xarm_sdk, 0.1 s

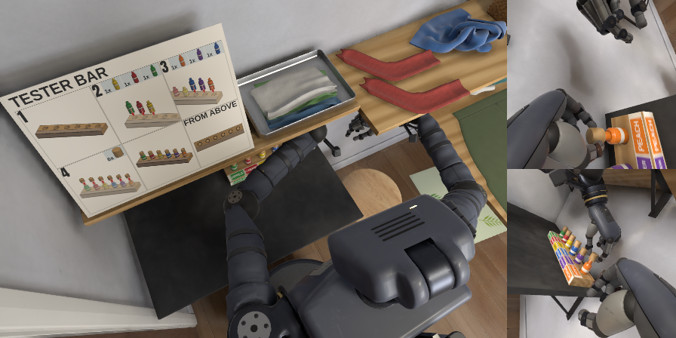R 469 -386 72, 16 50 -85, 52 69 50, 10, tips 15 29 124, 15 65 125, 6 43 74, -10 40 66, -21 39 60. L 567 -241 95, 39 18 -90, -42 91 0, 10, tips 15 -29 124, 15 -62 125, 7 -46 63, -11 -43 56, -22 -42 51. Base. Camera 98 219 1085, 38 -20 -90, -47 -88 0
right.set_servo_cartesian([469.4, -386.3, 72.0, 149.6, -8.6, 147.9])
right.set_gripper_position(90)
right.move_thumb(15.4, 28.9, 124.2)
right.move_index(15.5, 64.8, 125.2)
right.move_middle(6.2, 43.2, 74.3)
right.move_ring(-9.6, 39.9, 65.6)
right.move_little(-21.1, 39.3, 59.9)
left.set_servo_cartesian([567.4, -241.1, 95.3, -179.9, 25.2, -154.9])
left.set_gripper_position(88)
left.move_thumb(15.0, -28.7, 123.8)
left.move_index(15.3, -61.8, 125.3)
left.move_middle(6.6, -45.5, 63.0)
left.move_ring(-10.5, -43.2, 55.6)
left.move_little(-22.2, -42.3, 50.8)
base.move(0.0, 0.0, 0.0)

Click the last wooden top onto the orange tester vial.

right.set_servo_cartesian([469.5, -386.3, 72.5, 149.6, -8.6, 147.9])
right.move_thumb(15.3, 29.4, 124.2)
right.move_index(15.4, 64.0, 125.1)
right.move_middle(6.0, 43.6, 73.7)
right.move_little(-20.9, 39.3, 60.0)
left.set_servo_cartesian([567.1, -240.5, 90.6, -179.9, 25.1, -154.9])
left.set_gripper_position(0)
left.move_thumb(15.8, -38.8, 121.0)
left.move_index(16.5, -52.2, 122.5)
left.move_middle(6.5, -44.7, 63.6)
left.move_ring(-10.7, -43.5, 55.5)
left.move_little(-21.6, -41.8, 51.1)
base.move(0.2, 0.0, 0.0)
